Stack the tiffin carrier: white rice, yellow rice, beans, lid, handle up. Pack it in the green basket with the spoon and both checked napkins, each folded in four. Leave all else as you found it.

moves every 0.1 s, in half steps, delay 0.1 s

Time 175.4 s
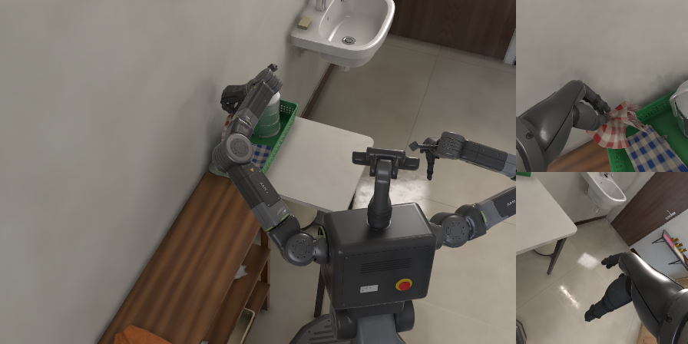C549 R639873589500600500505500600096t515488623i524606624m507606626r490540566l479539560e712842540 L476853635484598506591518462000t514463625i524450626m506449626r490459561l478460555e480816548

hold
hold
hold
hold
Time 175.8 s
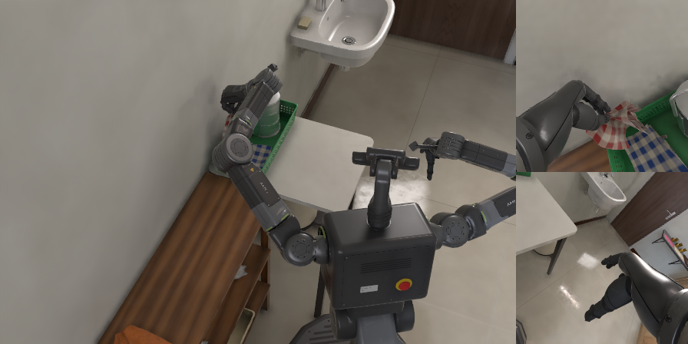C549 R639873589500600500505500600096t515488623i524606624m507606626r490540566l479539560e712842540 L476853635484598507591518462000t514463625i524450626m506449626r490459561l478460555e480816548

hold
hold
hold
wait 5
L504504494500494500500e510494505
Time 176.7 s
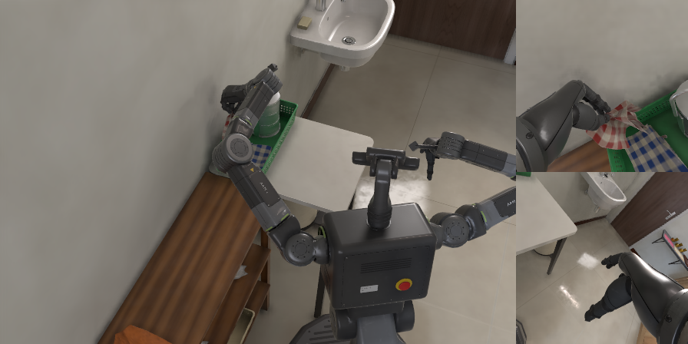C549 R639873589500600500505500600096t515488623i524606624m507606626r490540566l479539560e712842540 L476853635484598507591518462000t514463625i524450626m506449626r490459561l478460555e480816548

L512510491500484500500
L523518487500474500500
L528528483500468500500
L524544485500470500500
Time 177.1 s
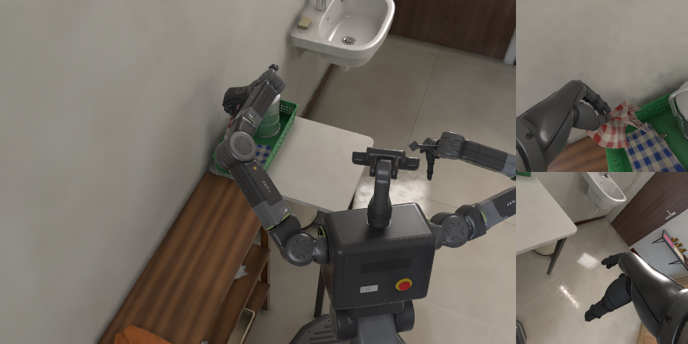C549 R639873589500600500505500600096t515488623i524606624m507606626r490540566l479539560e712842540 L479856634483598505594518472000t514463625i524450626m506449626r490459561l478460555e483815550

L515556488500478500500
L505566492500488500500
L501566496e495522510
L505560496499500498500
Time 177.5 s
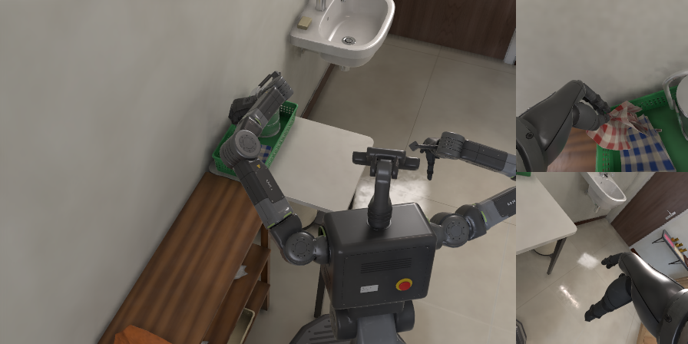C549 R639874589500600500505500600096t515488623i524606624m507606626r490540566l479539560e712842540 L482867632482598502598518487000t514463625i524450626m506449626r490459561l478460555e485819554

L519552495499500496500
L530546495500500494500
L537540495499500492500
L538536493498500490500
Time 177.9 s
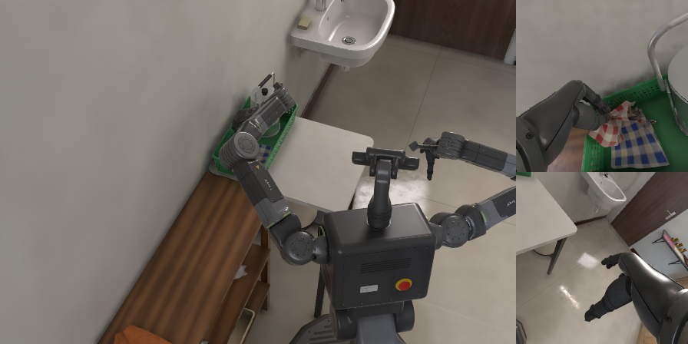C549 R639873589500600500505500600096t515488623i524606624m507606626r490540566l479539560e712843540 L486879631484599502598516488000t514463625i524450626m506449626r490459561l478460555e484823556

L538532493500500487500
L538530493499500485500
L536526493499500485500e504506505
L536526493498500484500
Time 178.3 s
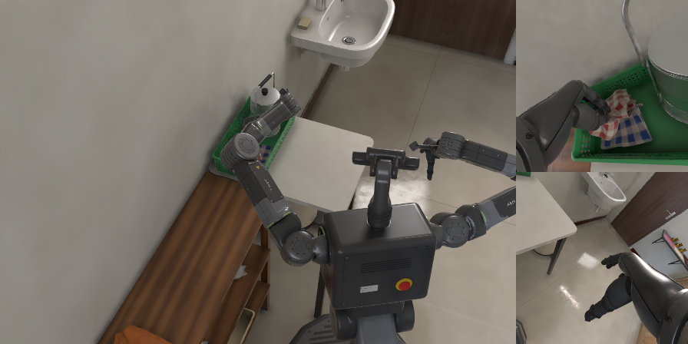C549 R639873589500600500505500600096t515488623i524606624m507606626r490540566l479539560e712843540 L494886630493600501599508488000t514463625i524450626m506449626r490459561l478460555e485826558

L536524493498500482500
L531526493497500480500
L526526495497500480500
L519528495498500477500
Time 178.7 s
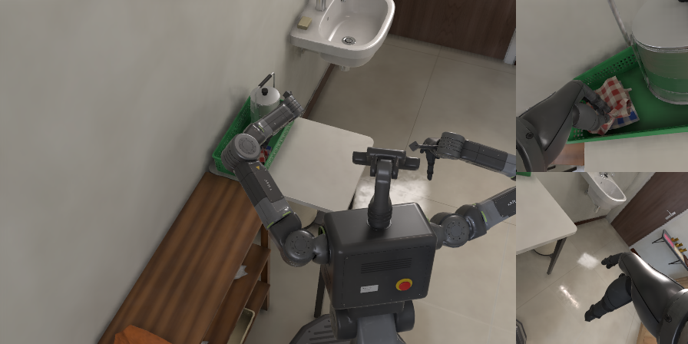C549 R639874589500600500505500600096t515488623i524606624m507606626r490540566l479539560e712842540 L502892629505600499599495487000t514463625i524450626m506449625r490459561l478460555e485829559

L514526497497500475500
L509524497498500477500
L505518496498500482500
L503510497498500490500t501496499i500499500m500499500r500500501l501500501
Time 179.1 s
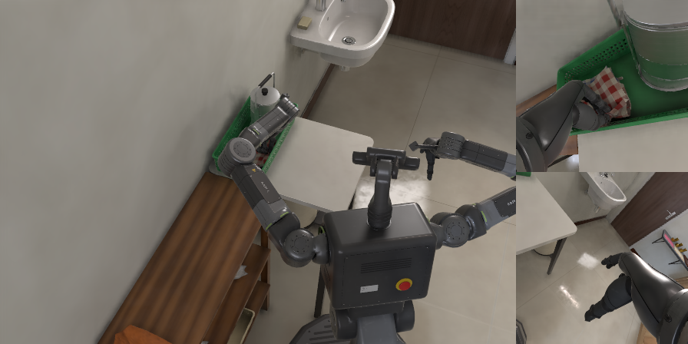C549 R639873589500600500505500600096t515488623i524606624m507606626r490540566l479539560e712842540 L506898629521598497597479488000t514463625i524450626m506449625r490459561l478460555e482833559

L501502497501500496500t501502499i501489502m500493500r500500502l501501502
Lt501506499i500487500m500489500l500501504
Lt500508500i500487501m500490500r500500502l500501503
Lt499509501i499494499r500500502
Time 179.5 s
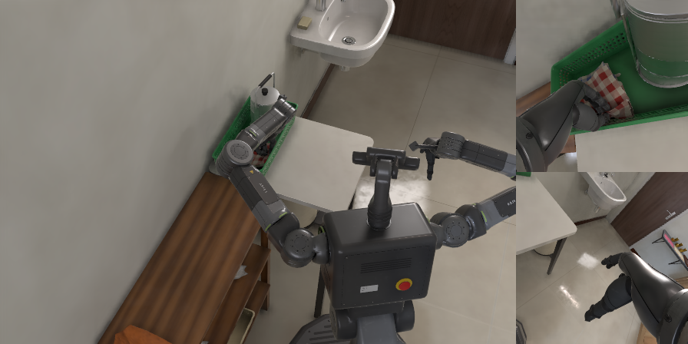C549 R639873589500600500505500600096t515488623i524606624m507606626r490540566l479539560e712842540 L507899629525597497596474488005t516463624i524442627m506443625r490459563l479461557e480834558

Lt499508501r500500502
Lr500500502
Lt499506501
hold
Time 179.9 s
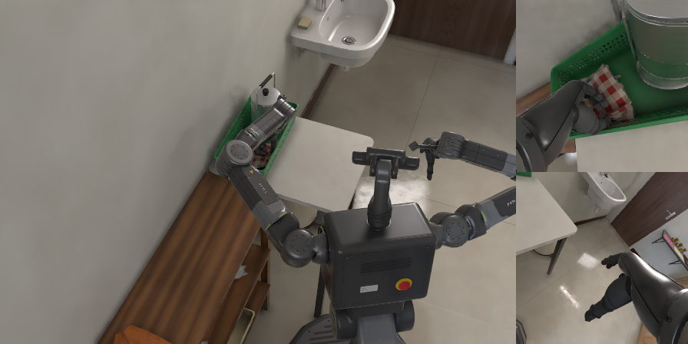C549 R639873589500600500505500600096t515488623i524606624m507606626r490540566l479539560e712842540 L507899629526597497596474488018t515470624i524436626m506437626r490459565l479461559e480834558

Lt499504500
hold
hold
hold
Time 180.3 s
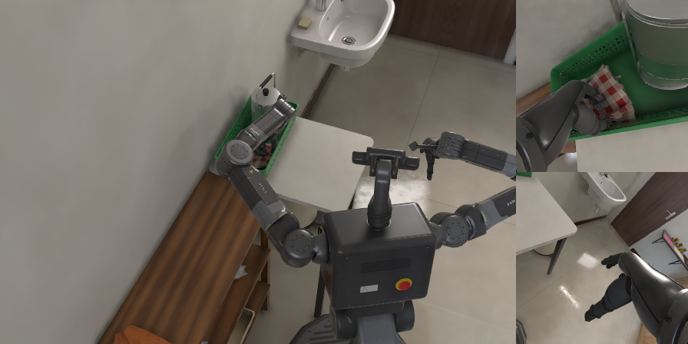C549 R639873589500600500505500600096t515488623i524606624m507606626r490540566l479539560e712842540 L507899629526597497596474488019t515471624i524436626m506437626r490459566l479461559e480834558

Lt499502501
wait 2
Lt499501500
L497492499
L494482500t499501500
L492468501501502502500
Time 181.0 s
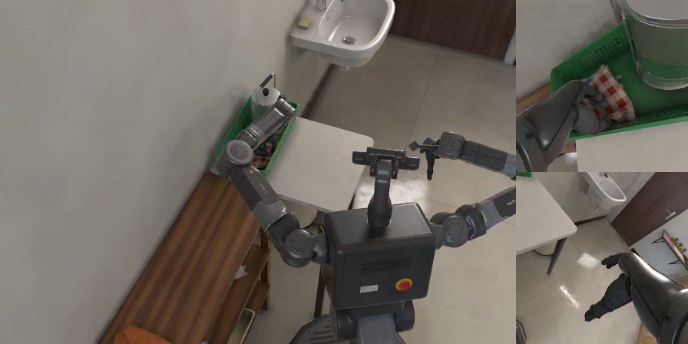C549 R639873589500600500505500600096t515488623i524606624m507606626r490540566l479539560e712842540 L507899629526597497596474488019t515471625i524436626m506437626r490459566l479461559e480834558

L489460500501504504500t500499500
L486452497503508509500t501498500e501474491
L484446491504514518500e503464486
L485438488504520524500
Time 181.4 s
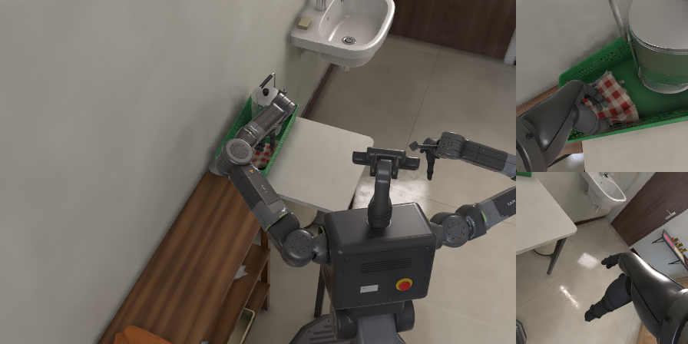C549 R639873589500600500505500600096t515488623i524606624m507606626r490540566l479539560e712842540 L505892629522597497596477485019t515471625i524436626m506437626r490459566l479461559e480831557

L486440486506522528500
L489444487506520523500
L490460489504514518500
L493474492502508512500
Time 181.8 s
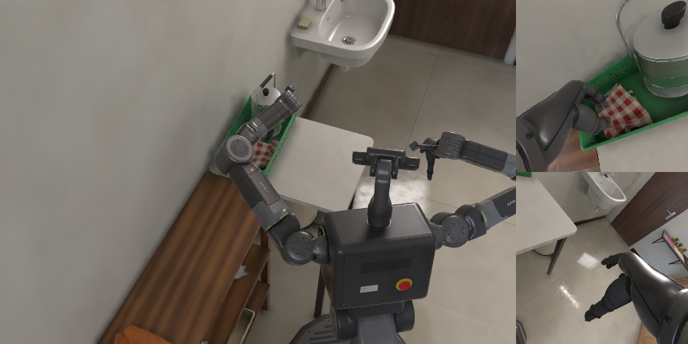C549 R639873589500600500505500600096t515488623i524606624m507606626r490540566l479539560e712843540 L502880627505600499595495470018t515470625i524436626m506437626r490459566l479461559e480823553

hold
hold
hold
hold
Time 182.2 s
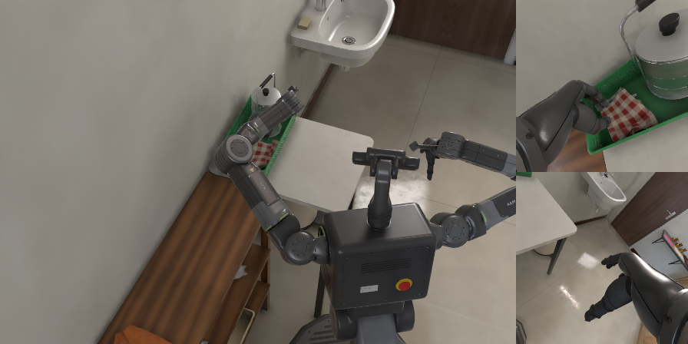C549 R639873590500600500505500600096t515488623i524606624m507606626r490540566l479539560e712843540 L501877626499600500594500467018t515470625i524436626m506437626r490459566l479461559e480822552

L501506497498500494500t500501500m500499500
L503514501497500486500
L505526502494500477500
L508536504489502470500
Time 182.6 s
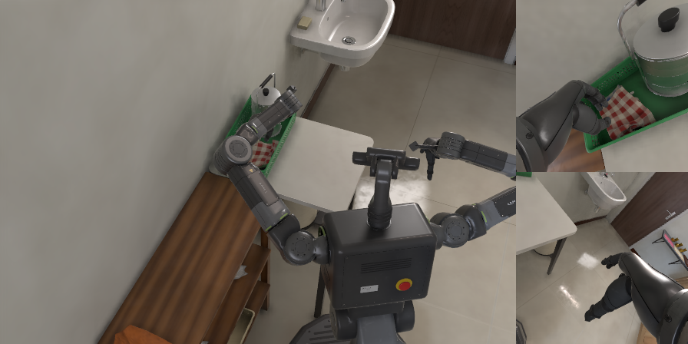C549 R639873589500600500505500600096t515488623i524606624m507606626r490540566l479539560e712843540 L501879626506600498594494467019t515471625i524436626m506436626r490459566l479461559e480823552

L508542504488502468500e488530507
L510542505490500465500e489528506
L510540503490500465500
L510540503490500467500
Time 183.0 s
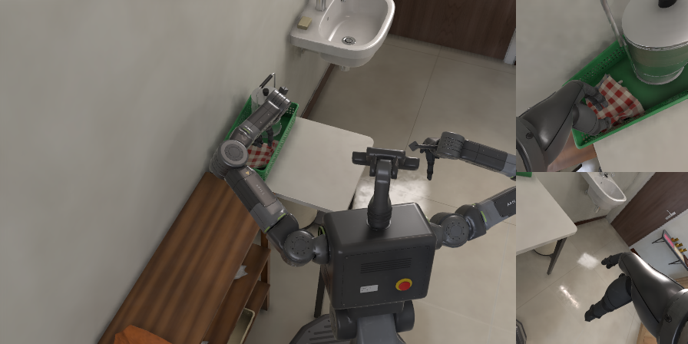C549 R639873589500600500505500600096t515488623i524606624m507606626r490540566l479539560e712843540 L505888627529595490590470468020t515471625i524436626m506436626r490459566l479461559e477829553

L508532504491500476500
L505522502494500483500
L502510499497500491500
hold
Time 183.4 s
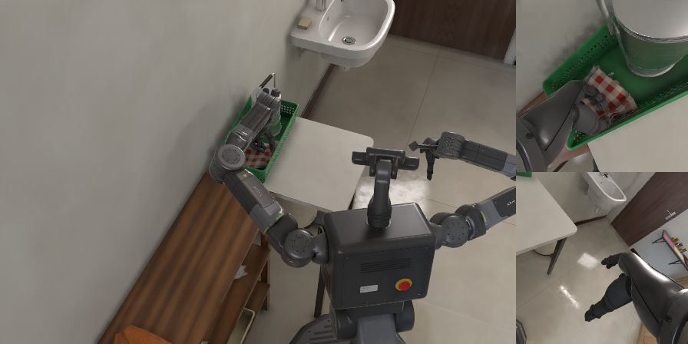C549 R639873589500600500505500600096t515488623i524606624m507606626r490540566l479539560e712843540 L507894628543589484584454470020t515471625i524436626m506436626r490459566l479461559e475835555

hold
L503504497500500494500
L505514496498500488500
L503524497495500487500
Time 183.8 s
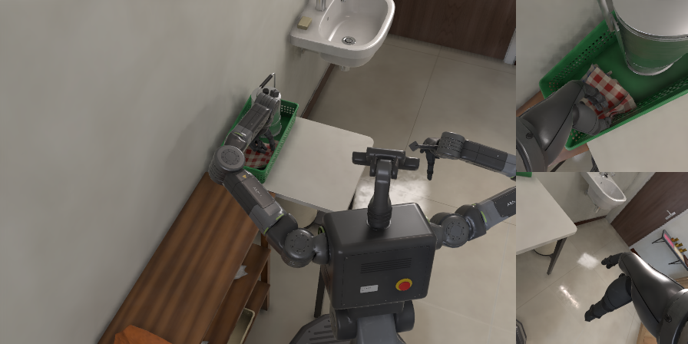C549 R639873589500600500505500600096t515488623i524606624m507606626r490540566l479539560e712843540 L507895628547587484582451471020t515471625i524436626m506436626r490459566l479461559e475836555

L501528497497500491500
L503526497
L503522497
L503512497
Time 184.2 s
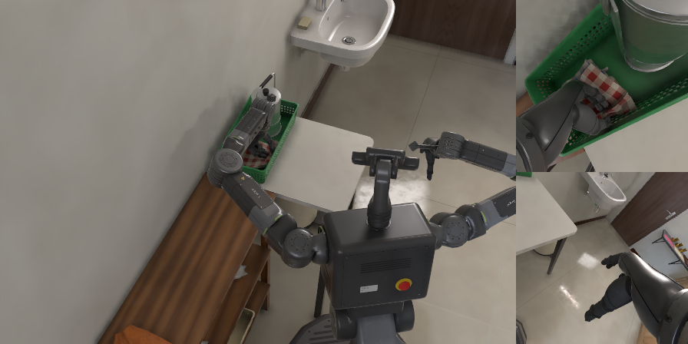C549 R639873589500600500505500600096t515488623i524606624m507606626r490540566l479539560e712843540 L508900627551584482579446472018t515469624i524436626m506436626r490459566l479461559e473840555

hold
Li500499500
Lt499499501i500504500m500503500
Lt500497501i500506500m500505500
Lt500496500m500505500
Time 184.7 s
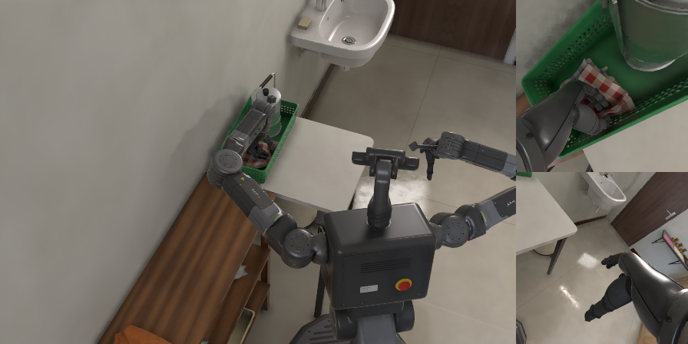C549 R639873589500600500505500600096t515488623i524606624m507606626r490540566l479539560e712843540 L508902627551584482579446472016t515468624i524437626m506436626r490459566l479461559e473841555

Lt500495500i500506500m500506500
Lt500494500i500506500m500506500
Li500506500m500506500
Lt500494499i500507499m500506499
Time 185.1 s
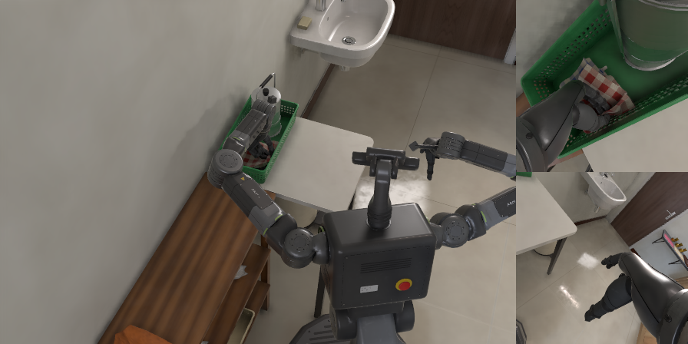C549 R639873589500600500505500600096t515488623i524606624m507606626r490540566l479539560e712843540 L508902627551584482579446472004t515463625i524444626m506443626r490459566l479461559e473841555

Lt500493499i500507498m500506499
Lt500493499m500506499
Lt500497499m500506499
Lt500493497i498503499m499504498r500500499
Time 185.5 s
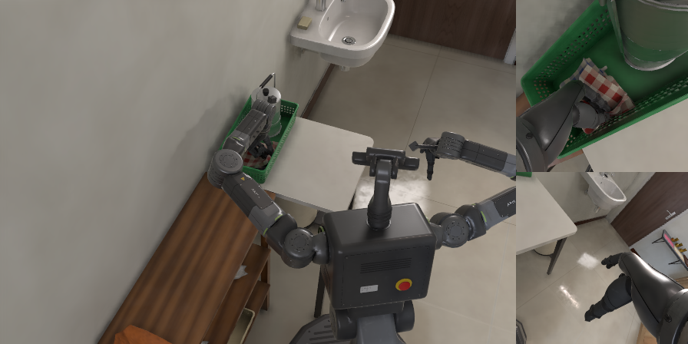C549 R639873589500600500505500600096t515488623i524606624m507606626r490540566l479539560e712843540 L508902627551584482579446472000t515461626i525449626m507448626r490459566l479461559e473841555

Lt500491497i498504499r500500497l500499498
hold
Lr500500497l501500497
Lr500500498l501499498
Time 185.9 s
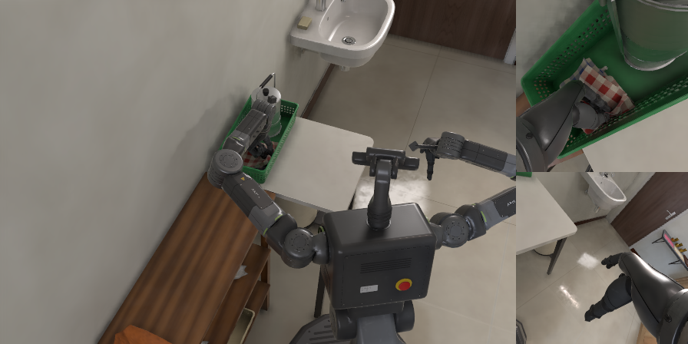C549 R639873589500600500505500600096t515488623i524606624m507606626r490540566l479539560e712843540 L508902627551584482579446472000t515461625i524450626m506448626r490459564l478461558e473841555

Lr500499498
Ll500499499
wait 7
L496486499502502506500
L492474501504502511500
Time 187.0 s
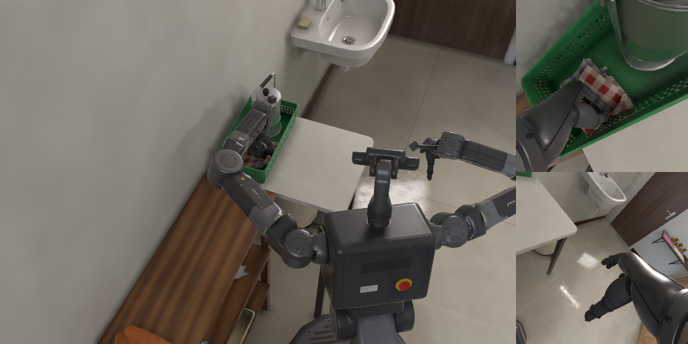C549 R639873589500600500505500600096t515488623i524606624m507606626r490540566l479539560e712843540 L508902627551584482579446472000t515461625i524450626m506448626r490458561l479460555e473841555

L492462501506502517500
L490458502508504521500e512466498
L488456502508504523500
L482454504508502523500
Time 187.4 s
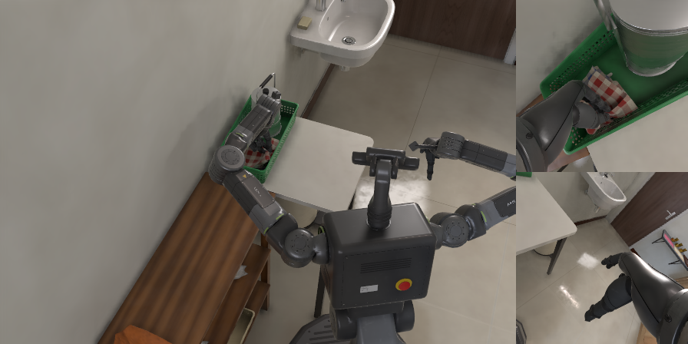C549 R639873589500600500505500600096t515488623i524606624m507606626r490540566l479539560e712843540 L506894628539591485584458467000t515461625i524450626m506448626r490458561l479460555e475836555

L475450503509502524500
L472444504511502526500
L467442503512500528500
L465442504510500528500
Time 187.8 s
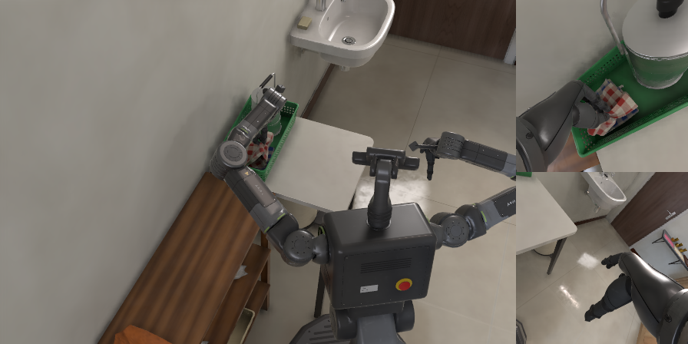C549 R639873589500600500505500600096t515488623i524606624m507606626r490540566l479539560e712842540 L500884630523597491590476464000t515461625i524450626m506448626r490458561l479460555e476830553

L463446503510500526500e512466491
L460446506510500526500
L458448507511500524500
L455450510511500524500
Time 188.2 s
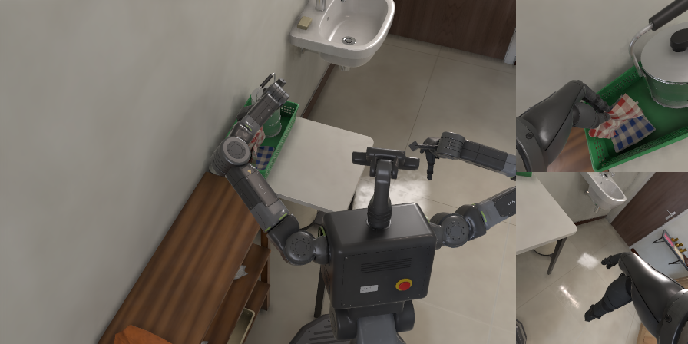C549 R639873589500600500505500600096t515488623i524606624m507606626r490540566l479539560e712843540 L492874631504600498593496463000t515461625i524450626m506448626r490458561l479460555e478823551

L453450511508500523500
L453452511508500521500
L458460509507500519500
L468470505507500514500
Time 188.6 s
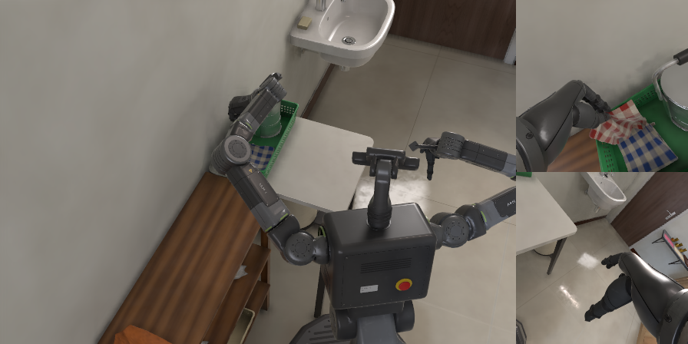C549 R639873589500600500505500600096t515488623i524606624m507606626r490540566l479539560e712843540 L482864634489599504592512463000t515461625i524450626m506448626r490458561l479460555e479820549

L482482502
hold
hold
hold
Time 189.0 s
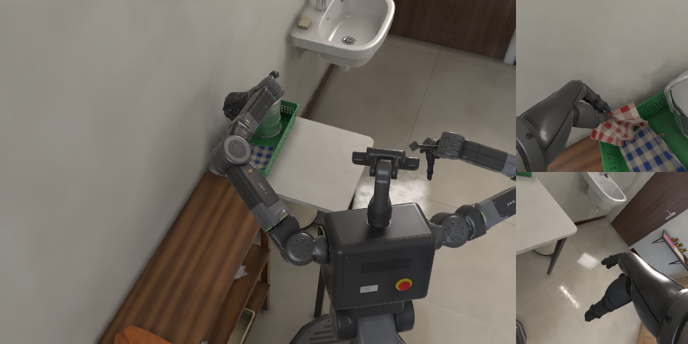C549 R639873589500600500505500600096t515488623i524606624m507606626r490540566l479539560e712843540 L478861635484599507591517463000t515461625i524450626m506448626r490458561l479460555e479819549

hold
hold
hold
hold
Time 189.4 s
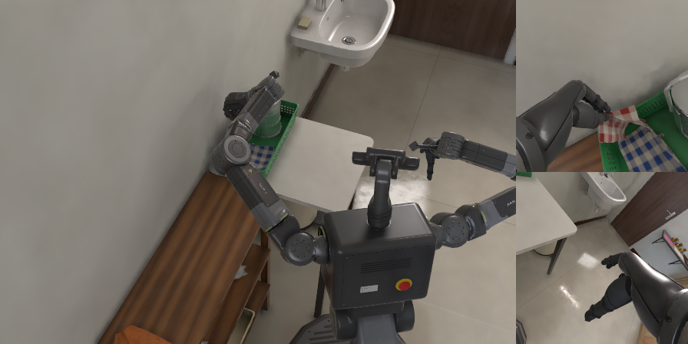C549 R639873589500600500505500600096t515488623i524606624m507606626r490540566l479539560e712843540 L478861635484599507591517463000t515461625i524450626m506448626r490458561l479460555e479819549

hold
hold
hold
hold
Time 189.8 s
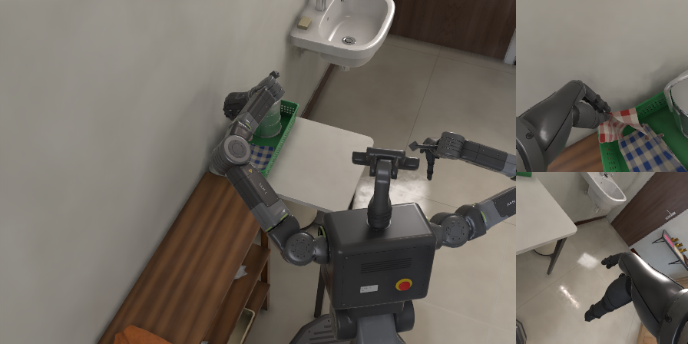C549 R639873589500600500505500600096t515488623i524606624m507606626r490540566l479539560e712843540 L478861635484599507591517463000t515461625i524450626m506448626r490458561l479460555e479819549

hold
hold
hold
hold
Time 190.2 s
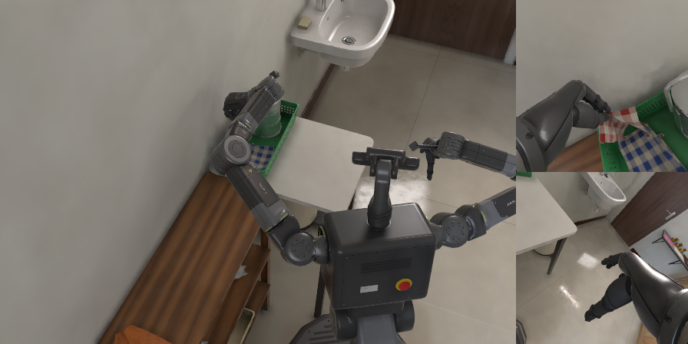C549 R639873589500600500505500600096t515488623i524606624m507606626r490540566l479539560e712843540 L478861635484599507591517463000t515461625i524450626m506448626r490458561l479460555e479819549

hold
hold
hold
hold
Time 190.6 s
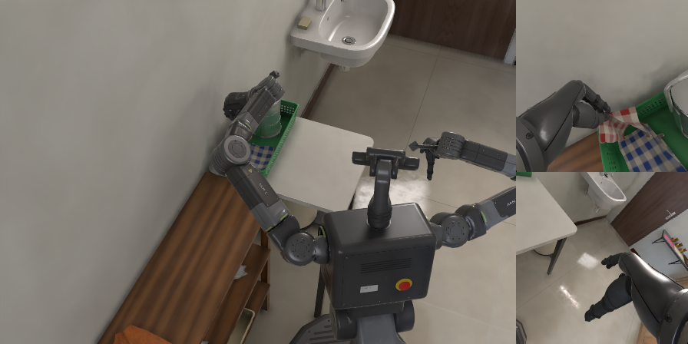C549 R639873589500600500505500600096t515488623i524606624m507606626r490540566l479539560e712843540 L478861635484599507591517463000t515461625i524450626m506448626r490458561l479460555e479819549

hold
hold
hold
hold
L514498491499500498500
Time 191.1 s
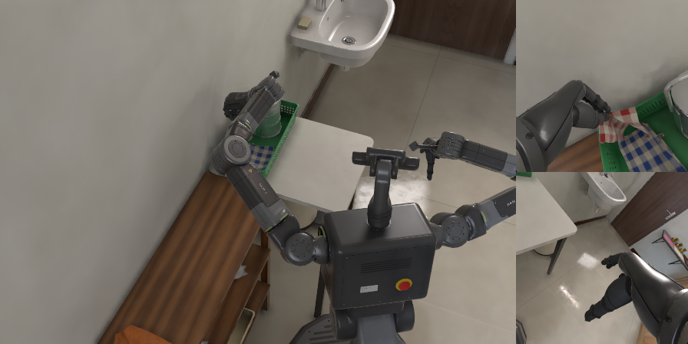C549 R639873589500600500505500600096t515488623i524606624m507606626r490540566l479539560e712843540 L478861635484599507591517463000t515461625i524450626m506448626r490458561l479460555e479819549

L531498485498500494500
L549498478497500491500e509490501
L561500474496500489500e513486502
L566500470494500489500
